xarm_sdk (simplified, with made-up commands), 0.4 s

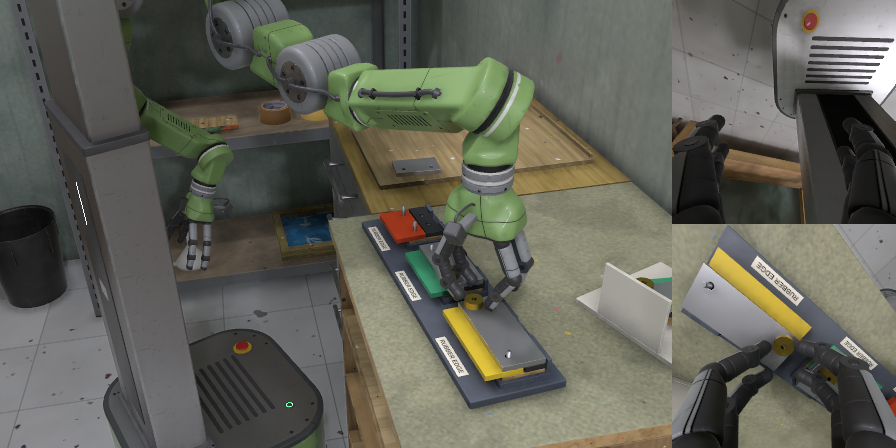R 155 -723 924, 0 0 -100, -39 92 0, 27, tips 19 -21 147, 18 22 146, -18 21 146, -18 -21 146. L 59 189 552, -42 0 -91, 0 -100 0, 126, tips 18 74 147, 18 -74 147, -18 -74 147, -18 74 147. Base. Camera -379 -1274 1465, 44 74 -50, 84 -53 -5
right.set_servo_cartesian([155.5, -722.7, 924.1, -179.9, 0.2, -156.9])
right.set_gripper_position(180)
right.move_thumb(18.6, -21.1, 146.8)
right.move_index(18.4, 21.6, 146.4)
right.move_middle(-18.4, 21.0, 146.4)
right.move_ring(-18.4, -21.2, 146.5)
left.set_servo_cartesian([58.6, 188.6, 552.1, -179.9, 24.9, 0.0])
left.set_gripper_position(850)
left.move_thumb(18.4, 74.0, 146.6)
left.move_index(18.4, -74.1, 146.5)
left.move_middle(-18.4, -74.1, 146.5)
left.move_ring(-18.4, 74.1, 146.5)
base.move(0.0, 0.0, 0.0)

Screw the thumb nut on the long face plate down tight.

right.set_servo_cartesian([153.4, -720.1, 923.4, -180.0, 0.2, -147.5])
right.move_thumb(18.6, -21.7, 146.0)
right.move_index(18.4, 21.7, 146.3)
right.move_middle(-18.4, 21.1, 146.3)
right.move_ring(-18.4, -21.3, 146.4)
left.set_servo_cartesian([58.6, 188.5, 552.2, -179.9, 24.9, 0.0])
